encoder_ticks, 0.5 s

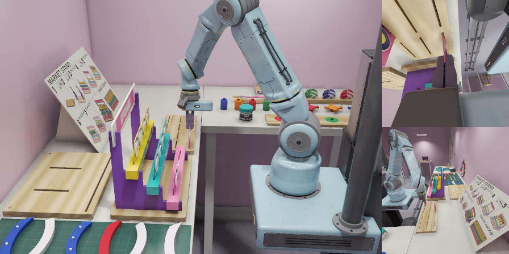R joints 12 26 -29 123 16 58 10, 391 -187 902, -1 26 -97, -100 -1 0, 1. Torso joints 466. Base. Camera 308 1057 1498, 6 -90 -44, -100 -6 0
2184,2342,1714,3446,2234,2705,2162,1,466,0,0,2048

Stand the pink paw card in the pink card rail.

2145,2251,1686,3395,2108,2838,2224,0,466,0,0,2048
